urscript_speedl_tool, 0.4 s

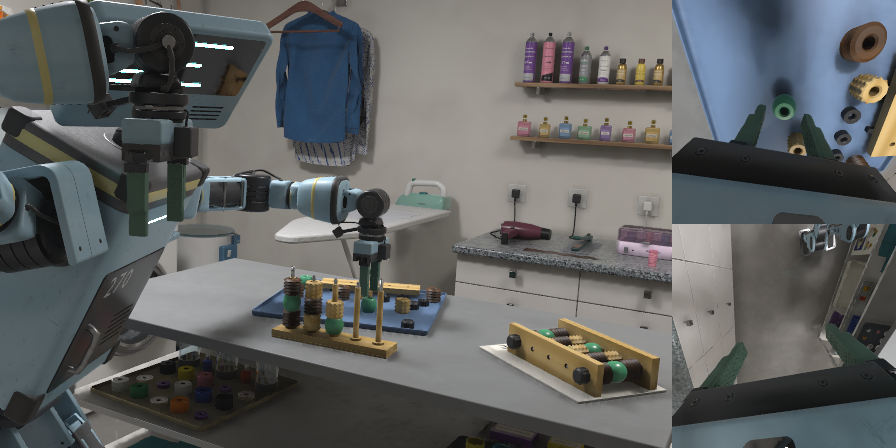R -211 145 911, 0 100 0, 14 0 99, 110. L 100 434 1793, 0 100 -1, 43 0 90, 50. Base. Camera 1338, 1 15 99, 100 -4 0

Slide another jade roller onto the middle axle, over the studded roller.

speedl(in_tool([0.000, 0.000, 0.000, 0.00, 0.00, 0.00]), a=5) # right
rq_move(0) # right
speedl(in_tool([-0.003, 0.001, 0.062, 0.00, 0.00, 0.00]), a=5) # left
rq_move(139) # left
set_base([0.000, 0.000, 0.000])
